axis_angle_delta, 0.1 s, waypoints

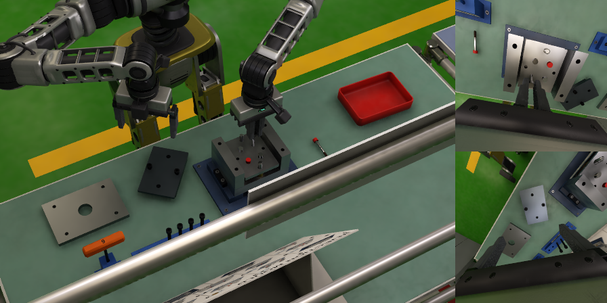R 378 -270 1141, 0 0 -100, 72 69 0, 110. L 474 -41 1068, 0 0 -100, -11 -99 0, 11. Base. Camera 1295 -699 2374, -49 35 -80, 56 83 2

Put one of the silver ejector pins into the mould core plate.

right position: 0.1 0.0 0.0
left position: 0.0 0.0 -0.5; rotation: -0.24 0.97 -0.05 0.5; gripper: 0.0
base: 0.0 0.0 0.0
